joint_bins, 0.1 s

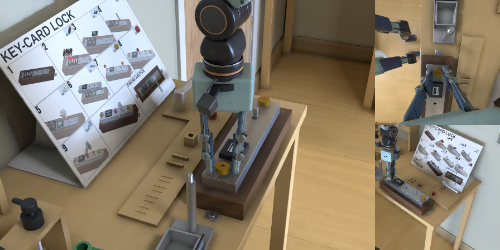R joints 22 25 2 125 -3 31 -114, 393 -132 92, -1 -1 -100, 99 13 -1, 32. Torso joints 368. Base. Camera 282 591 668, 19 -80 -56, -98 -21 -3

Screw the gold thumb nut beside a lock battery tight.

136 128 136 128 123 128 103 60 128 128 128 128
